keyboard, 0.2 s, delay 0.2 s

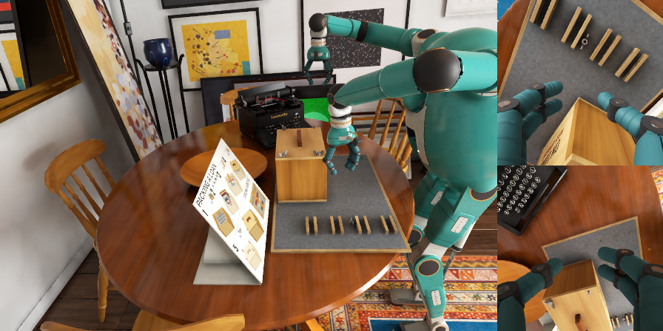R 259 400 1548, 0 100 1, 93 0 -35, 40, tips 0 -29 145, 12 28 146, -12 28 147. L 245 546 1030, 5 100 3, -92 6 -38, 40, tips 0 29 146, 12 -28 147, -12 -28 147. Base. Camera 736, -4 44 89, 100 9 0

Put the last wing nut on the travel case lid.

L> d4 f9 s8 q17 x1
